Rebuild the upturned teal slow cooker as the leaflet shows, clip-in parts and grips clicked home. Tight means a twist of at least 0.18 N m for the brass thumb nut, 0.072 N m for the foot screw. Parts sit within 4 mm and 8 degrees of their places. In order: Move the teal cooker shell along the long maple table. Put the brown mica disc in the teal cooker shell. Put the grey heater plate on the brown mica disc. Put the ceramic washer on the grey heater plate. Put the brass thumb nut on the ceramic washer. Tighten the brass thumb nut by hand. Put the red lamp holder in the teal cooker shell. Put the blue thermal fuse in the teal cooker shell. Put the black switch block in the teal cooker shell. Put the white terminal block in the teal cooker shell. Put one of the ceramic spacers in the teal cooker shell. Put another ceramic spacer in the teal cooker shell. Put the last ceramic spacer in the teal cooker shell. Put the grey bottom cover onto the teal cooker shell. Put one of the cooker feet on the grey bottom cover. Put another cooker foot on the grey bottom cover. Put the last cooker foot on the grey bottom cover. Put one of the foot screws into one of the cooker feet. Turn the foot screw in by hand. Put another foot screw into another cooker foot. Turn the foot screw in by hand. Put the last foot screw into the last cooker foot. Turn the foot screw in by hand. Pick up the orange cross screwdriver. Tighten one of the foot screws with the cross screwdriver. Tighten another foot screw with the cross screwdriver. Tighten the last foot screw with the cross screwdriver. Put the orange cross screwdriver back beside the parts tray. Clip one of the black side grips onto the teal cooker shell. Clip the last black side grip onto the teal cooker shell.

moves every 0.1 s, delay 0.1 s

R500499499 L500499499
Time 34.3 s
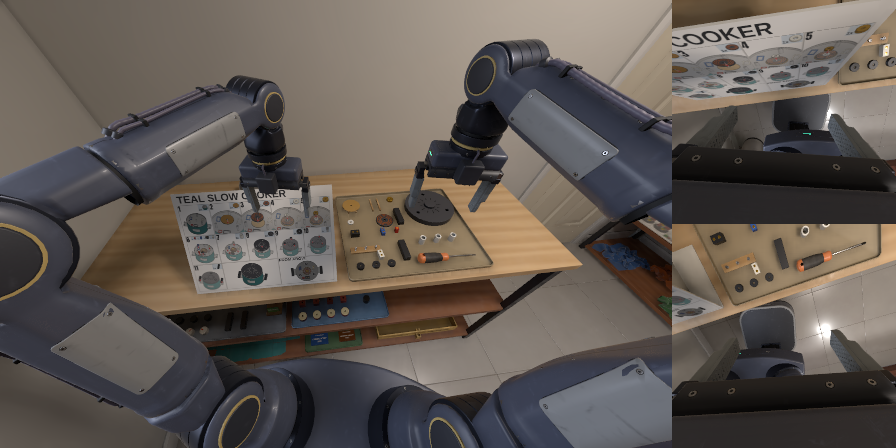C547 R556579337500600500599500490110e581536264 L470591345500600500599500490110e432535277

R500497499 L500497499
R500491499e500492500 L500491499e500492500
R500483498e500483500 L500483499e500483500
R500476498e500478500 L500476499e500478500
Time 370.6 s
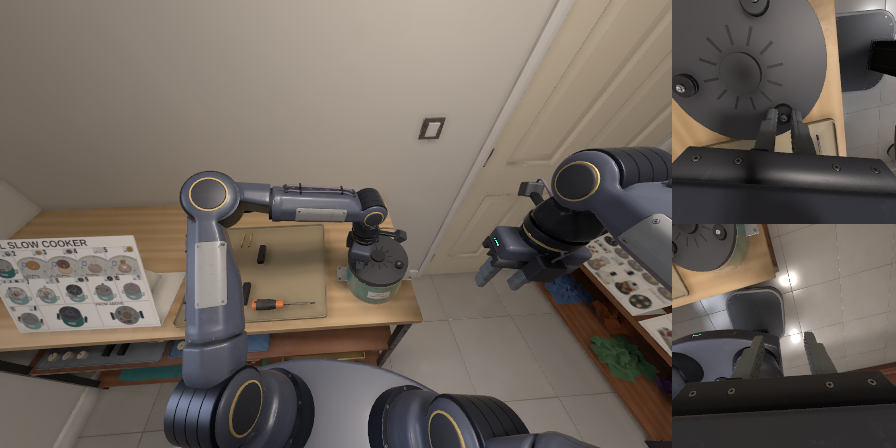C547 R576595302500600500599500490048e582539224 L520645344500600500484500401016e445570330

L499500499500441500500
L500499499500440500500e506486491
L499499499500440500500
L499499499500439500500
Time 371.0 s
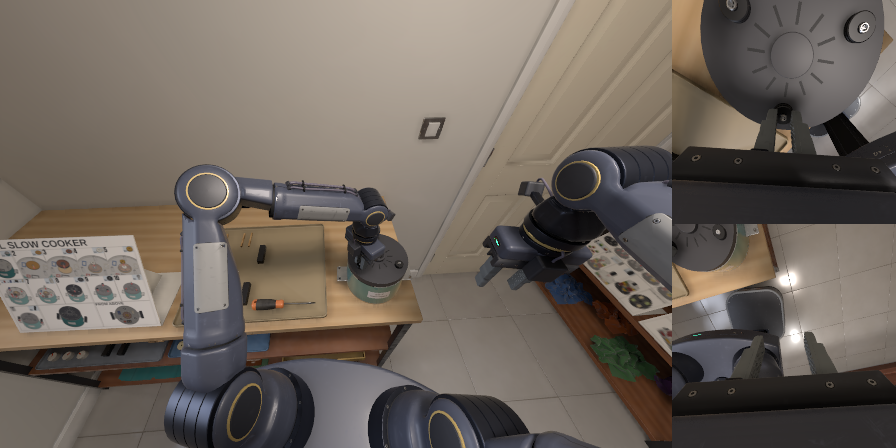C547 R576595302500600500599500490048e582539224 L520645344500600500566500425016e448564326

L499499499501440500500e507487489
L500499499500441500500
L499500499500440499500
L499499499500440499500
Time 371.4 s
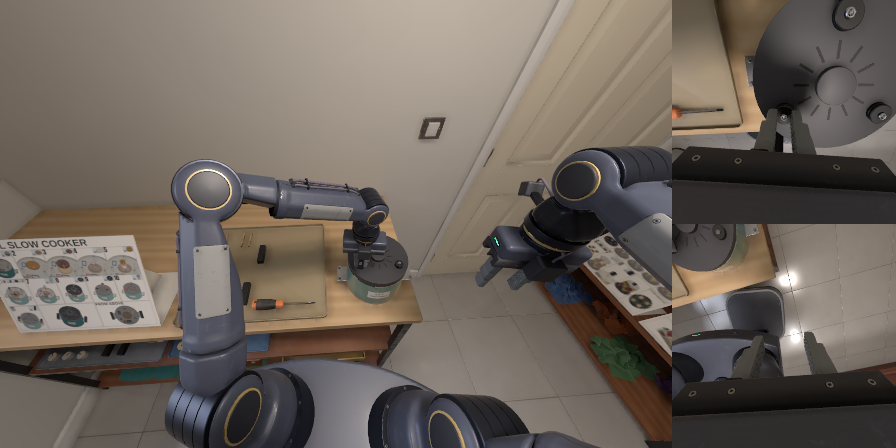C547 R576595302500600500599500490048e582539224 L520645344500600500600500503016e451558321

L499499499500439500500e509489489
L500499499500439500500
L500499500500440500500
L499500499500440500500e510490489
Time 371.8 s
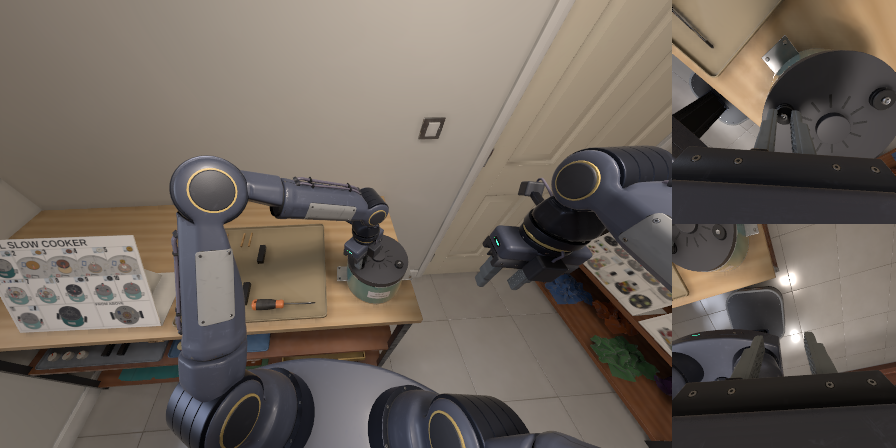C547 R576595302500600500599500490048e582539224 L520645344500600500560500580016e455553316

L499500499501445500484
L499500499501464500500
hold
hold
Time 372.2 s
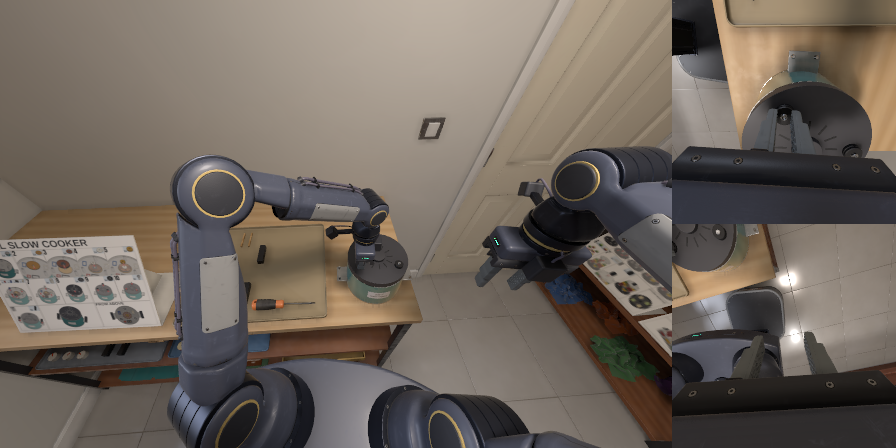C547 R576595302500600500599500490048e582539224 L520645344500600500501500600016e459549312

hold
hold
L499500499500504500500
L499500499500524500500
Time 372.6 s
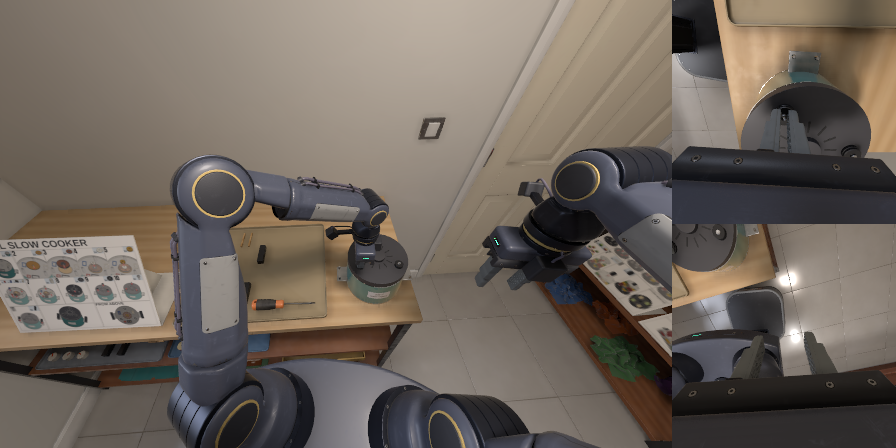C547 R576595302500600500599500490048e582539224 L520645344500600500501500600008e459549311

L499500499500547500500e490509512
L499500499500558500500
L499500499500559500500
L499500499500561500500e489513513
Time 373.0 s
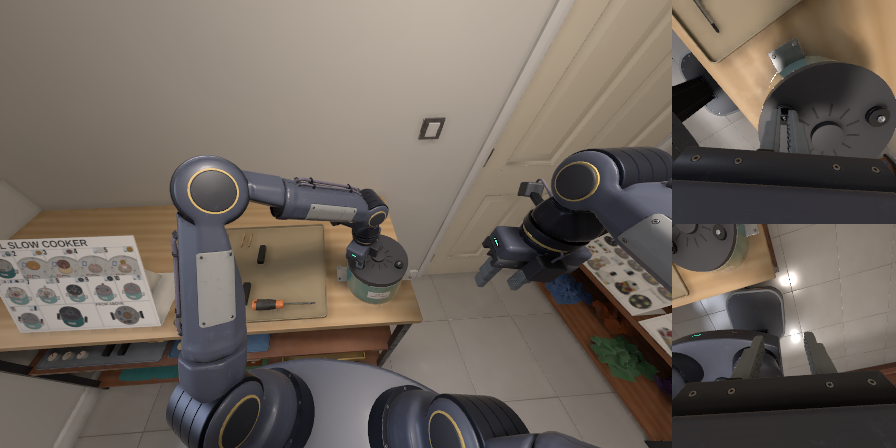C547 R576595302500600500599500490048e582539224 L520645344500600500563500578008e456552315

L499500499500561500500
L499500499500560500500
L499500499500560500500e491514513
L499500499500560500500
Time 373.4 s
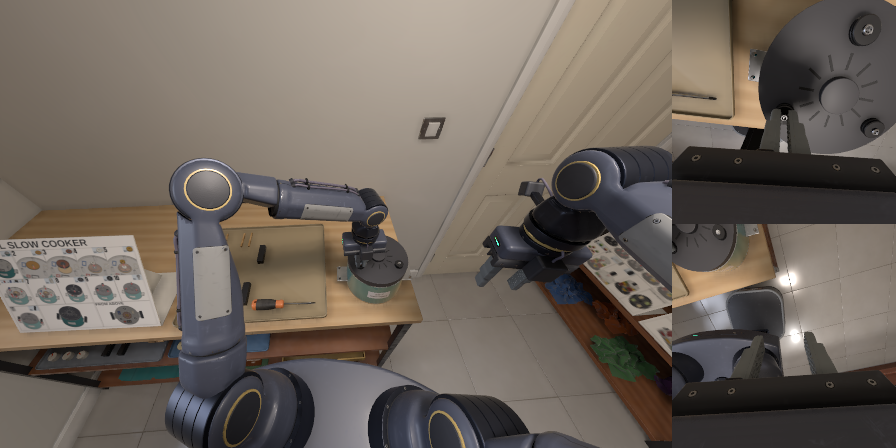C547 R576595302500600500599500490048e582539224 L520645344500600500600500500008e452556320

L500500500500560500500
L500500499500560500500e493515512
L500500499500561500500
L500500499500561500500e493517512
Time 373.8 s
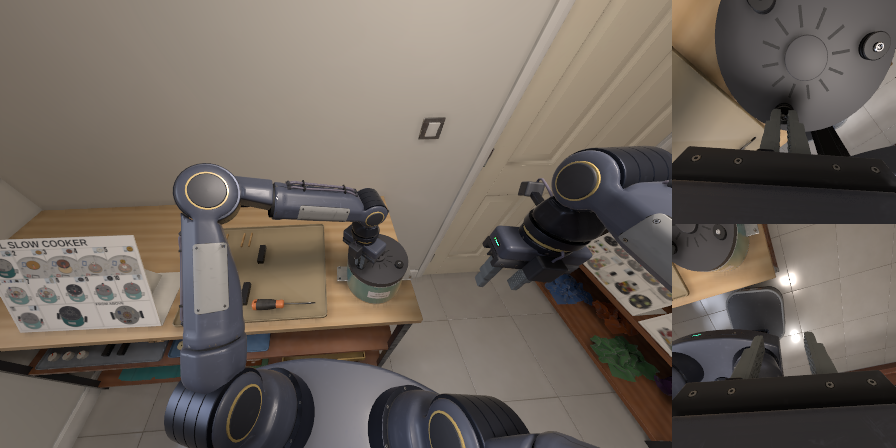C547 R576595302500600500599500490048e582539224 L520645344500600500564500423008e448562325

L500500499500560500500
L500500499500561500500
L500500499500560500500e495517511
L500500499500560500500
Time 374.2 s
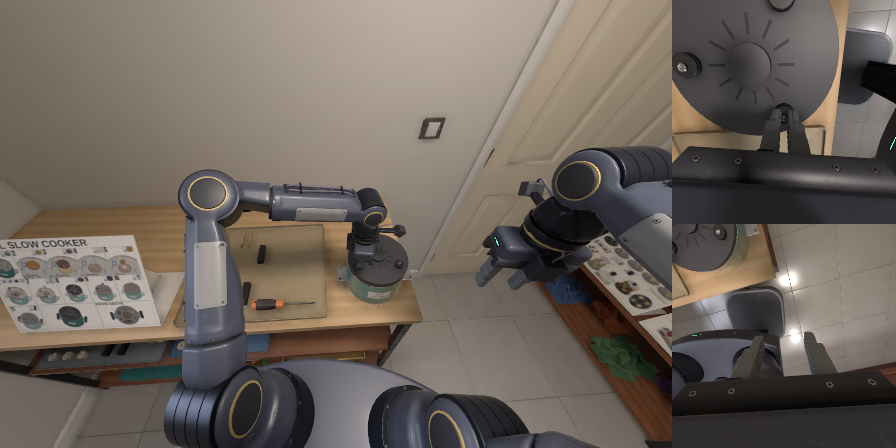C547 R576595302500600500599500490048e582539224 L520645344500600500471500404008e445570330

L500500499500561500500
L500500499500562500500e497518509
L500500498500560500500
L500500498500559500500e498517508
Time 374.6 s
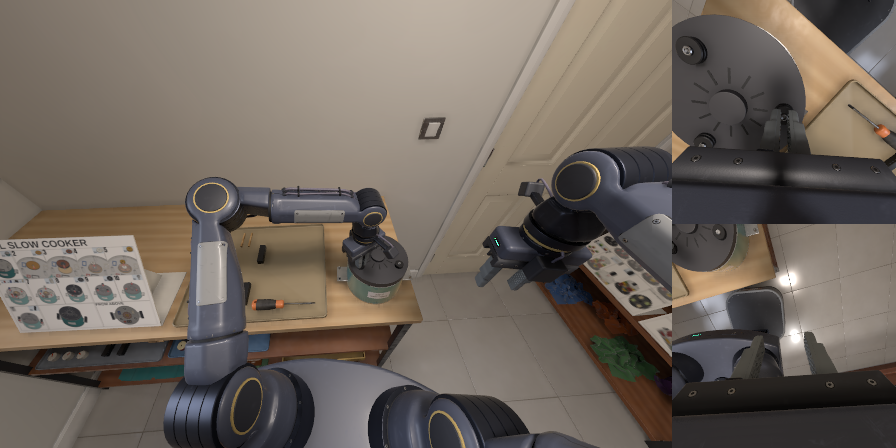C547 R576595302500600500599500490048e582539224 L520645344500600500412500453008e443575333

L500500498500560500500
L500500498500560500500e499516507
L500500498500561500500
L499500498500560500500e499515506
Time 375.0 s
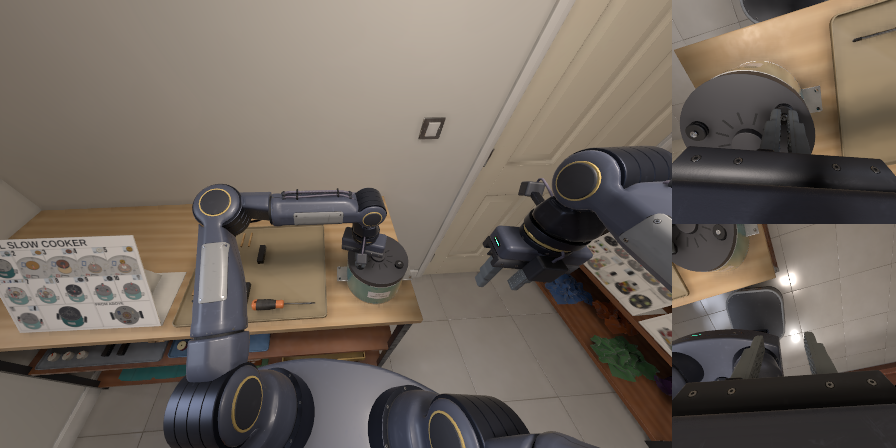C547 R576595302500600500599500490048e582539224 L520645344500600500407500537008e442582336

L499500498500557500500
L499500498500537500500
L499500498500515500500
hold
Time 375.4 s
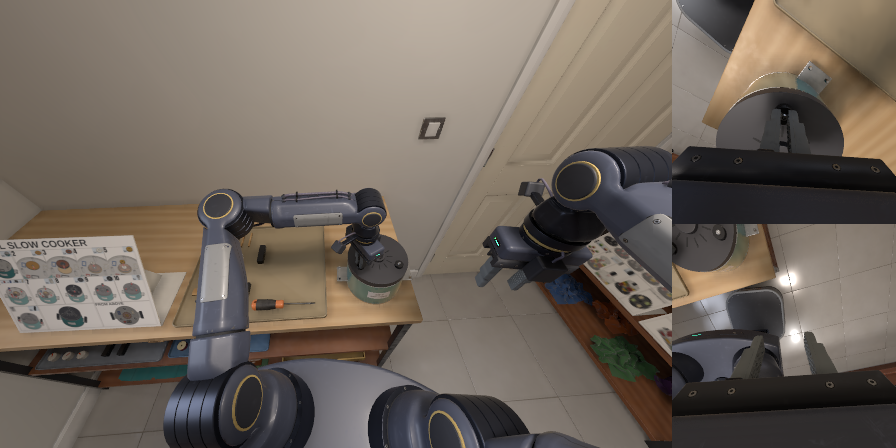C547 R576595302500600500599500490048e582539224 L520645344500600500448500586008e442587337

hold
L499500499500499500510
L499500499500499500506
hold
hold
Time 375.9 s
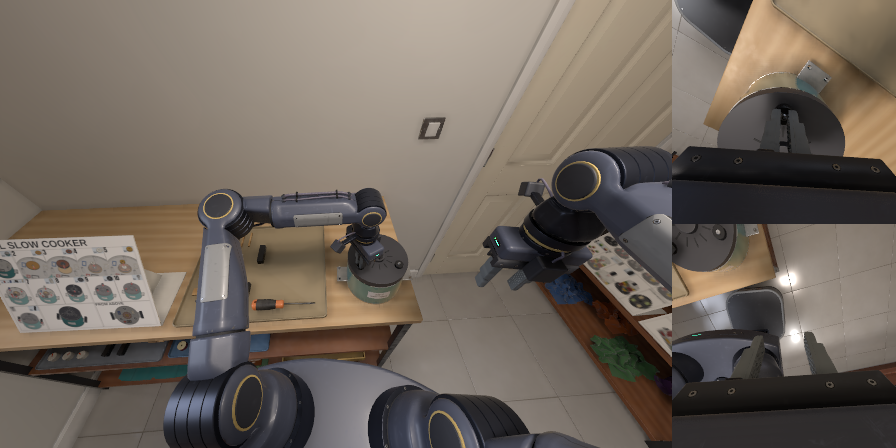C547 R576595302500600500599500490048e582539224 L520645344500600500449500586013e442587338

L499499499
L499494499
L497487498500497500534e498496498
L488481496500488500500e489491495
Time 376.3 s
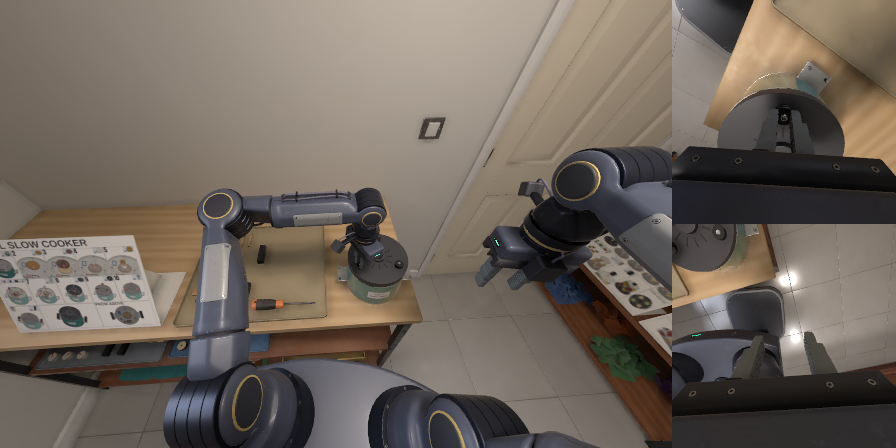C547 R576595302500600500599500490048e582539224 L520644344500600500449500586014e442586337

L477480494500478500500
L468488492500470500500
L463498490500464500500
L462504490500462500500e464487481
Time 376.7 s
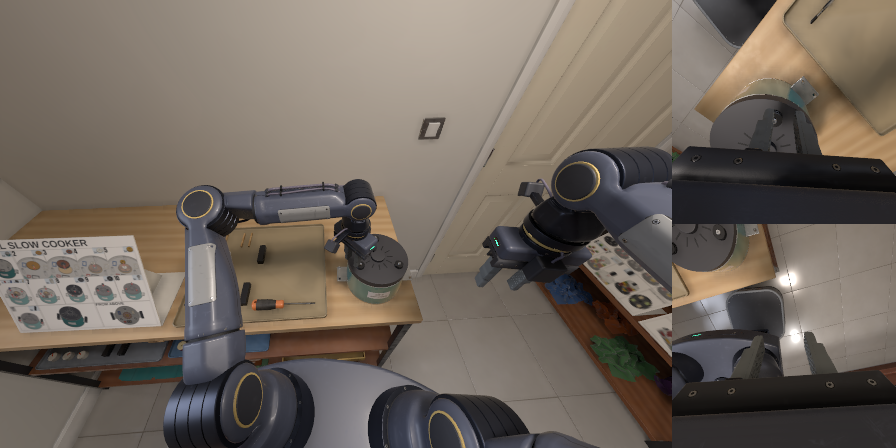C547 R576595302500600500599500490048e582539224 L512638342500600500426500568031e434581333

L461506490500461500500e465488479
L461508490500461500500e466488477
L462509490500460500500e468486474
L464511491500461500500e473487474
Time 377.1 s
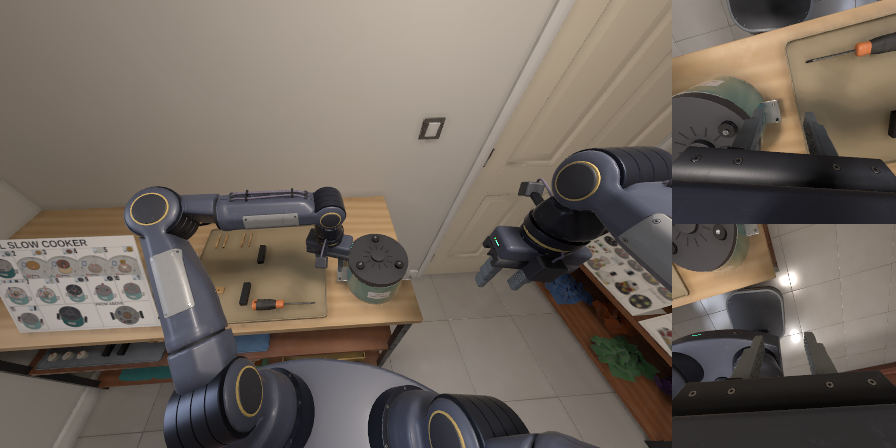C547 R576595302500600500599500490048e582539224 L496640338500600500401500517048e419575324

L464514490499461500500
L464515490499462500500
L464516491500461501500
L465516491500461501500e482488471
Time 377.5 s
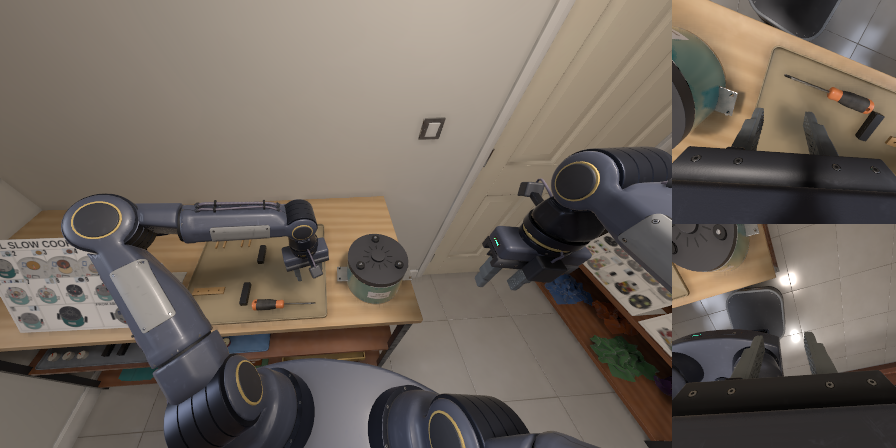C547 R576595302500600500599500490048e582539224 L479647334500600500411500455048e406567309

L465516490500461500500e483489470
L465516490500462500500e487488469
L464516490500461500500e490486469
L465516491500462500500e493488472
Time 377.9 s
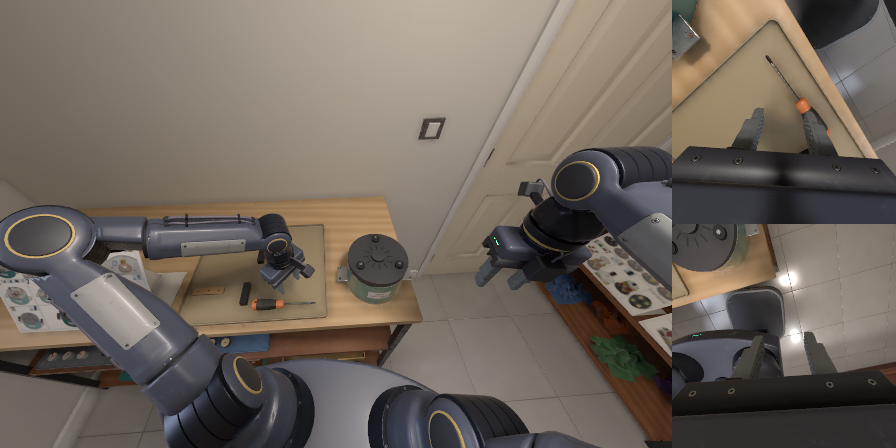C547 R576595303500600500599500490048e583539224 L465653330500600500444500417048e401563299

L466518491500463500500e495490476
L473523492500470500500e495498488
L481527494500479500500e495507501
L490524497500489500500e495511508
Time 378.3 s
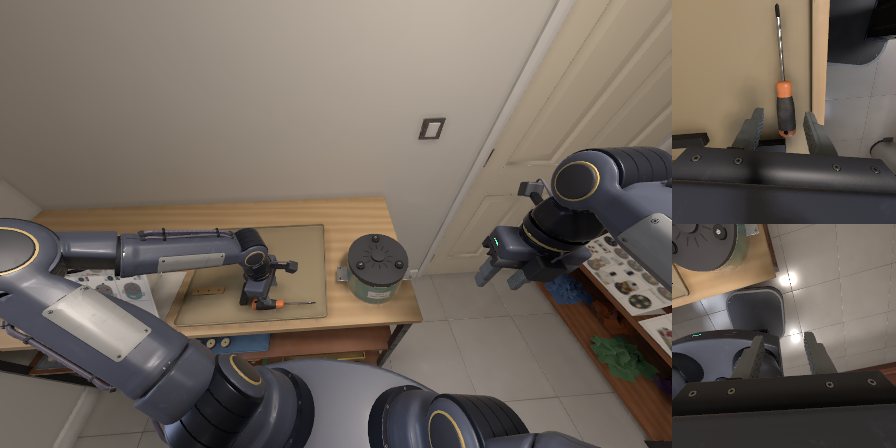C547 R576595303500600500599500490048e583539225 L451663327500600500497500400048e397561290

L496517499
L500508499
L501502499500500501500
hold
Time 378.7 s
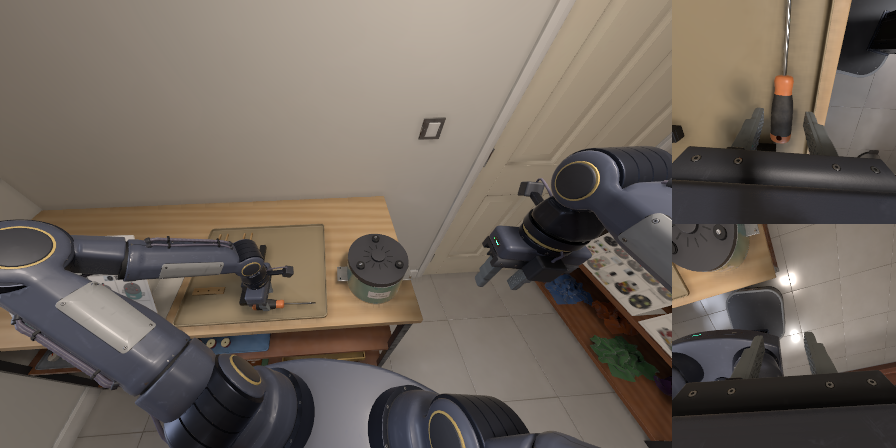C547 R576595303500600500599500490048e583539224 L449670326500600500504500400048e396564292

hold
hold
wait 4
L500504500500499500500
L499508501500498500500
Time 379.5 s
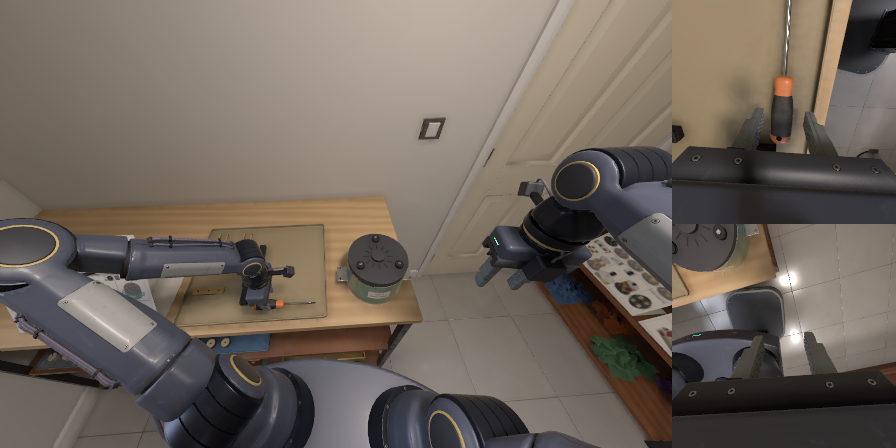C547 R576595303500600500599500490048e583539224 L449670326500600500504500400048e397564293

L499512500
L499514500501499500500
L500516499
L500516499
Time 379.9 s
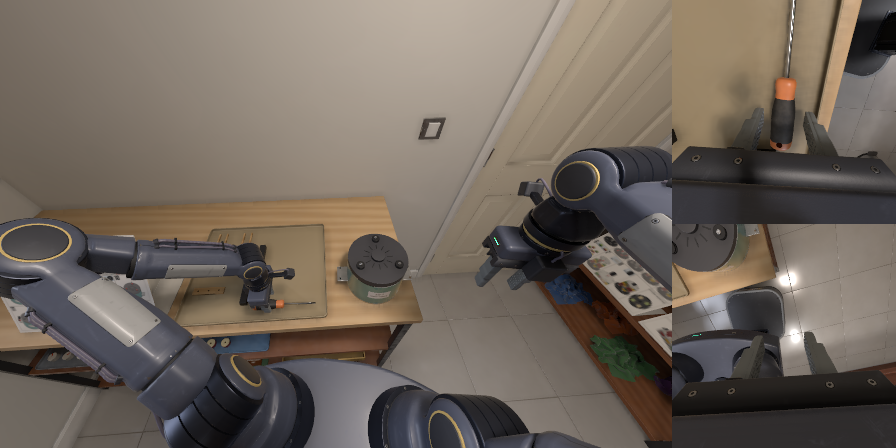C547 R576595303500600500599500490048e583539224 L449675327500600500506500400048e396567296

L500513499
L500510500
hold
L500501499
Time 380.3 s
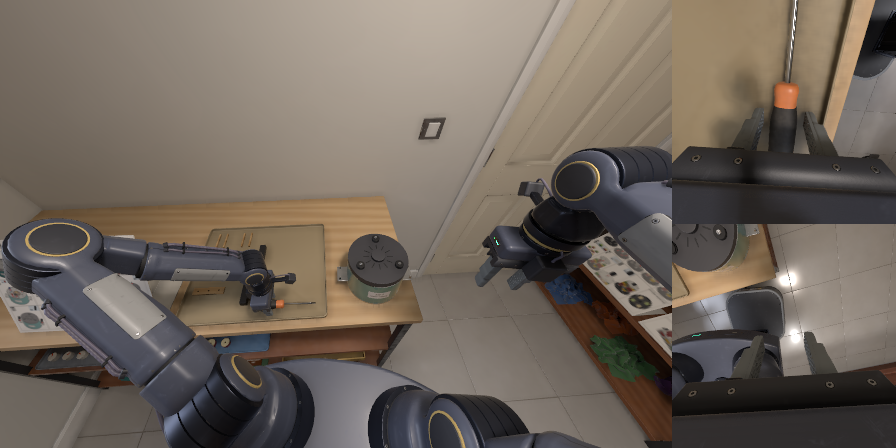C547 R576595303500600500599500490048e583539224 L449681327500600500506500400048e395572300

hold
L500500499500500500475
hold
hold
hold
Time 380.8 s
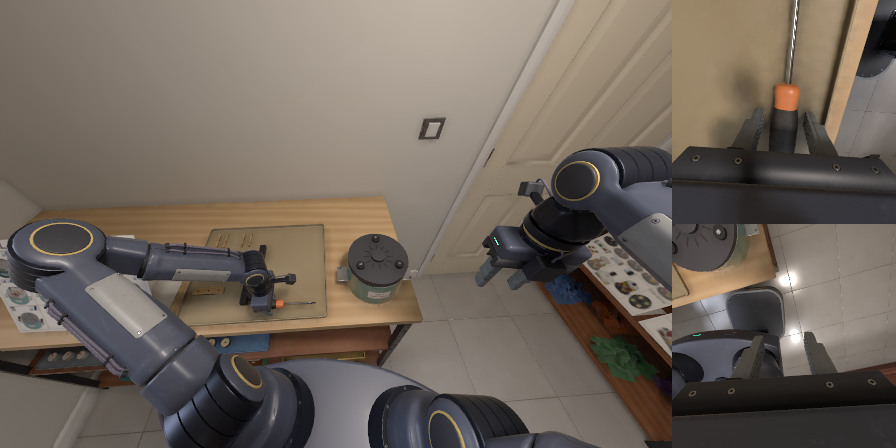C547 R576595303500600500599500490048e583539224 L449681327500600500506500400048e395572301

hold
hold
hold
hold
L501492499
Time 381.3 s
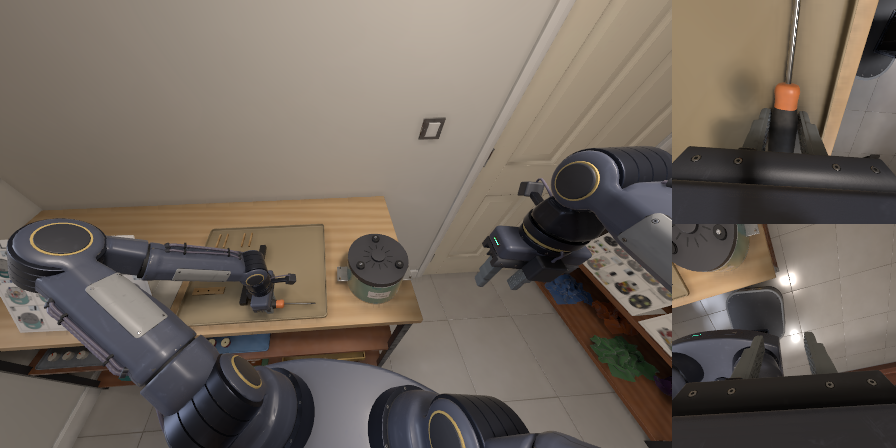C547 R576595303500600500599500490048e583539224 L449681327500600500506500400032e395572301

L501484499e500490489
L500470499500499500500e502480479
L500459499500498500500e507471472
L502450500500492500500
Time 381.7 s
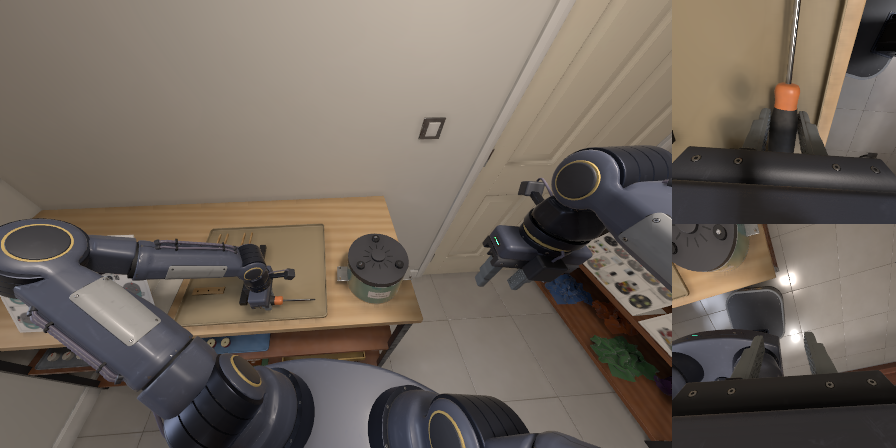C547 R576595302500600500599500490048e583539224 L449672327500600500507500400032e396567296

L505451501500484499500
L507459503500478499500
L507468504500474500500
L507477504499472500500
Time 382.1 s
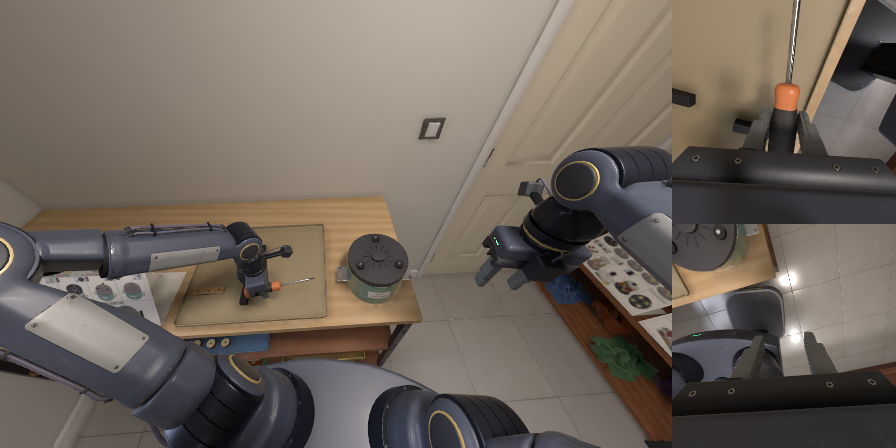C547 R576595303500600500599500490048e582539225 L451653328500600501532501405032e403553283

L507482504500472500500e510491494
L506485503500472500500e508493497
L506487504500472500500
L506489504500473499500
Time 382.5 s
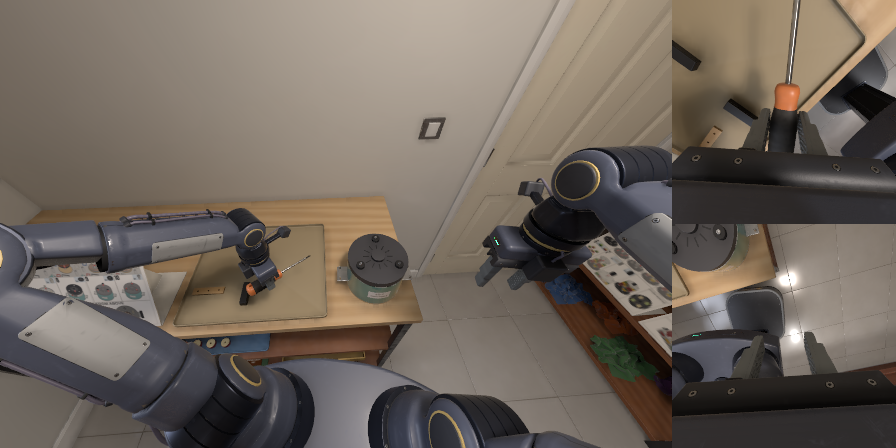C547 R576595303500600500599500490048e583539224 L453646330499600500568500426032e408548280

L507489504500473499500
L507488504500473500500
L507489503500472500500
L507489503501472500500
